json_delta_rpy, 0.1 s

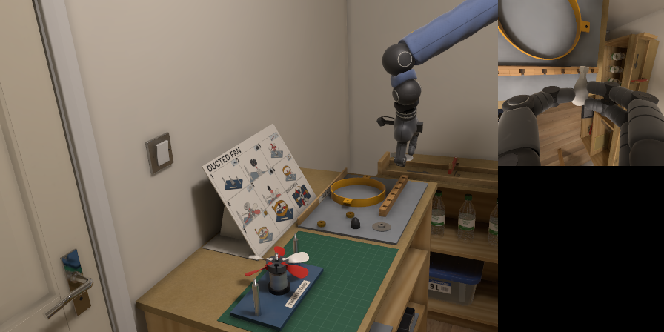R 548 -691 144, 6 -42 -91, -11 -91 41, 15, tips 0 -21 159, 15 17 160, -15 17 161. Base. Camera 360 820 705, 42 -84 -35, -91 -41 -10

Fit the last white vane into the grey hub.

{"arm": {"position": {"x": 7.0, "y": 24.2, "z": 0.9}, "rotation": {"roll": -0.1, "pitch": 0.1, "yaw": -2.4}, "grip": 0.00}, "base": {"forward": 0.0, "left": 0.0, "turn_left": -0.1}}
